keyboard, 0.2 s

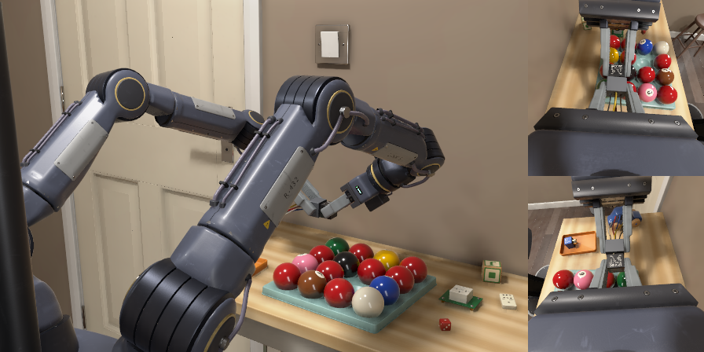R 133 365 1142, -65 61 45, 57 0 82, 27. L 99 366 1167, 62 63 -47, -61 0 -79, 31. Base. Camera 492, 0 25 97, 100 1 0

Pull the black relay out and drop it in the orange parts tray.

R> a1 r1 s1 k1 e3 l2 x27 L> x31
